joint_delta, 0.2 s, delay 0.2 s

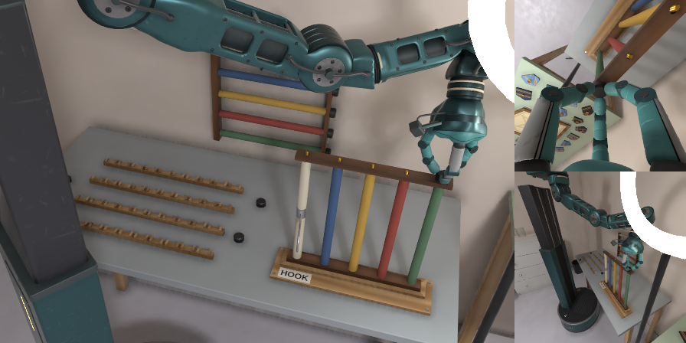R joints 25 58 42 -40 -110 -82, 551 -292 1072, 0 0 -100, 69 73 0, 17, tips 0 -18 152, 14 8 151, -14 8 152. Torso joints 806. Base. Camera -232 -743 1759, 46 61 -64, 81 -59 2

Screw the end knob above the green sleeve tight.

R496414702499581218507t500497500i503502500m496502500 B500500500
